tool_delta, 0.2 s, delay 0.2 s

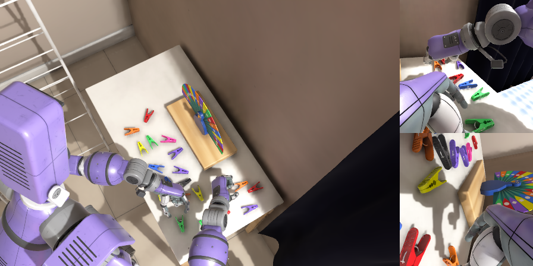R 154 1418 368, 65 71 28, -40 0 92, 28, tips 15 17 124, 15 76 125, 6 44 74, -10 40 66. L -43 1417 273, 18 74 -65, -96 0 -26, 28, tips 15 -17 124, 15 -76 125, 6 -44 74, -10 -40 66. Base. Camera 1462, 2 93 38, 100 -3 0

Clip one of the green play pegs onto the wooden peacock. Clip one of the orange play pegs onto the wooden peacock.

R500501501500500500497t500503500i500498500m500500500r500500500 L499500501500500500497t500497500i500502500m500500500r500500500 B500500500
